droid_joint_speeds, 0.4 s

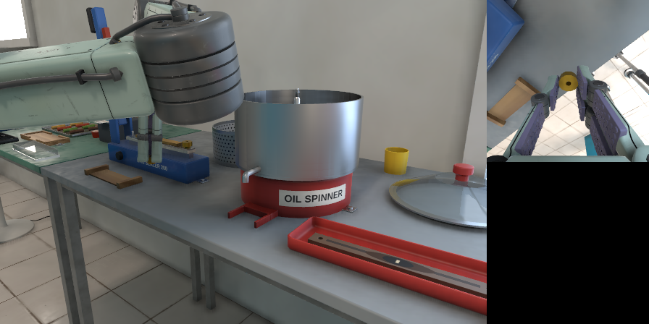R joints 66 94 -74 128 109 -98 -72, 569 6 861, -8 8 -99, -69 -73 0, 22. Torso joints 583. Base. Camera 146 -601 1048, 73 63 -29, 65 -76 -2

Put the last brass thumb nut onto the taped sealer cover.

[-0.57, 0.21, 0.04, -0.39, 0.12, 0.01, 0.17, 1.00, 0.004, 0.000, 0.000, 0.000]
